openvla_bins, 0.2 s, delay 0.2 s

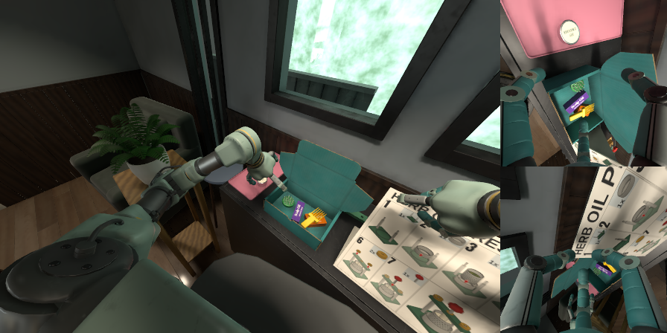R 380 85 374, 21 15 97, -69 72 4, 30, tips 0 -23 147, 20 11 146, -20 11 146. L 77 37 619, 41 38 83, 30 -91 27, 124, tips 0 70 147, 61 -35 147, -61 -35 147. Base. Head 27 42. Camera 607, 0 -74 -68

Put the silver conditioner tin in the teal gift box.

128 128 128 128 128 128 54 128 128 128 128 128 128 128 128 128 113 119 142 155 138 134 224 128 128 128 128 128 128 128 128 128 128 128 128 128 128
